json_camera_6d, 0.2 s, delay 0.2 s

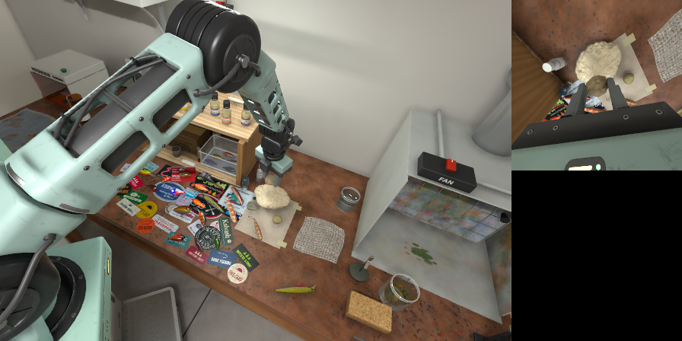R 51 28 848, -2 64 77, 70 56 -44, 38. Camera 740, 9 -69 -72
{"arm": {"position": [0.051, 0.028, 0.848], "rotation": [0.712, -0.532, 0.459, 0.702, 0.556, -0.444], "gripper": 0.038}}

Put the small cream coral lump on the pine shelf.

{"arm": {"position": [0.051, 0.021, 0.844], "rotation": [0.712, -0.532, 0.459, 0.702, 0.556, -0.444], "gripper": 0.032}}
